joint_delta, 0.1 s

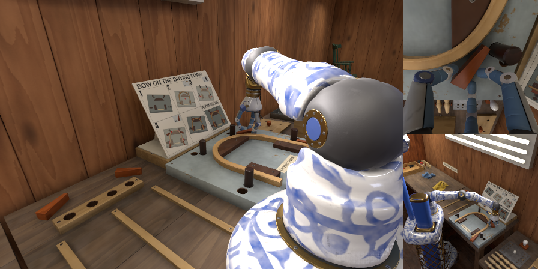R joints 91 78 -42 33 48 79 -41, -52 -643 63, 10 -2 -99, 28 -96 5, 33, tips 0 -35 147, 18 11 144, -14 11 145. Torso joints 574. Base. Camera 283 223 414, -13 -92 -37, -98 17 -6

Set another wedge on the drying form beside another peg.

R501497500498499504501514t500499500i508504502m487505502 B500500500
